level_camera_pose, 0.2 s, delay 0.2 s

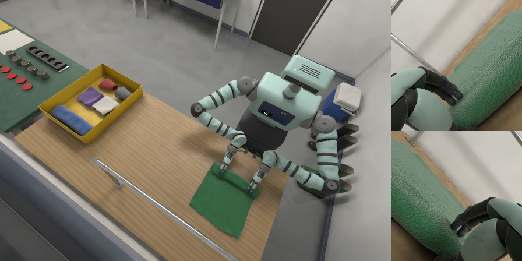R 261 1009 362, -22 91 -35, -50 -41 -76, 40, tips 13 14 105, 18 67 106, 3 66 105. L 413 1009 266, -22 91 -34, 49 41 77, 41, tips 13 -13 105, 18 -67 105, 3 -68 105. Base. Camera 1832, 8 85 52, 100 -10 0
R565752341478591465450459424040t500500500i500500500m500500500 L603752317478591466549541577041t500500500i500500500m500500500 B500500500

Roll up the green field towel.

R565753340473587459453451427026t500505500i500491500m500492500 L602753316473587459547549573010t502480496i500515497m500512498
